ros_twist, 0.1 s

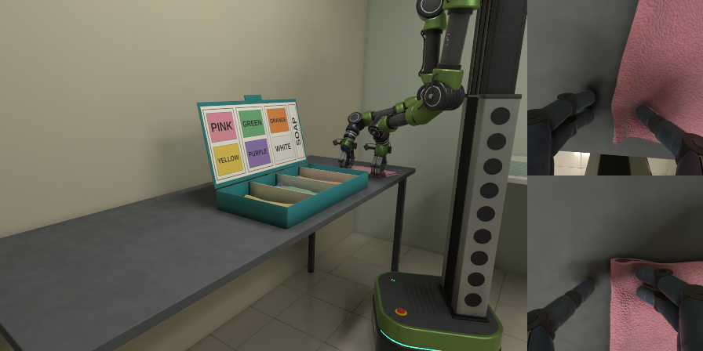R 410 -233 21, 7 -5 -100, -44 -90 2, 44, tips 0 -31 146, 12 30 147, -12 30 146. L 256 -129 20, 5 -1 -100, -44 -90 -1, 44, tips 0 31 145, 12 -30 147, -12 -30 147. Base. Camera 426 1565 399, 21 -95 -23, -98 -22 0

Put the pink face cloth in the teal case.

right_twist: {linear: {x: 0.000, y: 0.000, z: 0.000}, angular: {x: 0.00, y: 0.00, z: 0.00}}
right_gripper: {position: 0.044}
right_thumb: {thumb_x: 0.000, thumb_y: 0.000, thumb_z: 0.000}
right_index: {index_x: 0.000, index_y: 0.000, index_z: 0.000}
right_middle: {middle_x: 0.000, middle_y: 0.000, middle_z: 0.000}
left_twist: {linear: {x: -0.001, y: -0.003, z: -0.002}, angular: {x: 0.03, y: -0.01, z: -0.01}}
left_gripper: {position: 0.045}
left_thumb: {thumb_x: 0.000, thumb_y: 0.000, thumb_z: 0.000}
left_index: {index_x: 0.000, index_y: 0.000, index_z: 0.000}
left_middle: {middle_x: 0.000, middle_y: 0.000, middle_z: 0.000}
cmd_vel: {linear: {x: 0.000, y: 0.000}, angular: {z: 0.00}}
